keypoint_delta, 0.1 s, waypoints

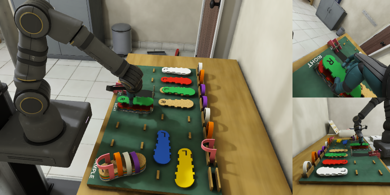R -52 593 748, -3 100 1, 11 0 99, 21, tips 14 16 90, 14 62 92, 5 37 56. Base. Camera 650, 1 61 79, 100 -1 0

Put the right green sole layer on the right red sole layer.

R499501497502500521498499491t500503499i500496499m500500500 B500499500
